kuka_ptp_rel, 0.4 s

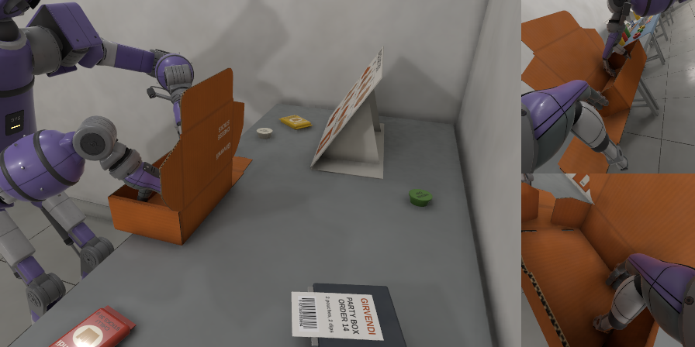R joints 79 24 -39 91 45 -77 6, 606 -77 867, 0 0 -100, 83 56 0, 60, tips 15 9 124, 21 84 125, 4 84 125, -12 85 122. L joints 65 68 -41 124 70 -45 3, 483 170 896, 18 -17 -97, -69 68 -25, 95, tips 15 9 124, 21 -101 126, 4 -101 126, -13 -103 122. Torso joints 375. Base. Camera 1082 -598 1336, -39 79 -47, 90 44 0

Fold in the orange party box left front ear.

R: PTP_REL {A1 -0.01, A2 0.01, A3 -0.01, A4 0.07, A5 -0.02, A6 -0.03, A7 0.05}
R: GRIP(63.6)
R: SET_middle({middle_x 1.0, middle_y 0.0, middle_z 0.0})
L: PTP_REL {A1 3.09, A2 -8.71, A3 -1.62, A4 -0.70, A5 -9.50, A6 -6.39, A7 8.00}
L: GRIP(95.9)
L: SET_index({index_x -0.2, index_y -1.4, index_z -0.5})
